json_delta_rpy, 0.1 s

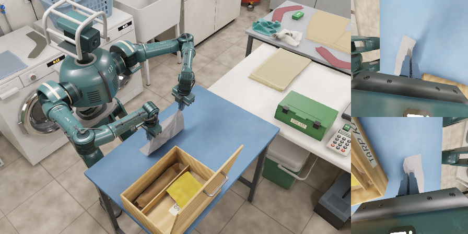R 380 27 959, -17 1 -99, -99 2 17, 3. L 384 257 987, -16 0 -99, 99 0 -16, 3. Base. Camera 1146 -585 2084, -48 50 -72, 75 66 -4

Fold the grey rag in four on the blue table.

{"right": {"position": {"x": 5.6, "y": -0.1, "z": -5.6}, "rotation": {"roll": -0.1, "pitch": -0.9, "yaw": 0.0}, "grip": 0.04}, "left": {"position": {"x": 5.3, "y": 0.4, "z": -5.6}, "rotation": {"roll": -0.2, "pitch": -0.7, "yaw": 0.0}, "grip": 0.04}}
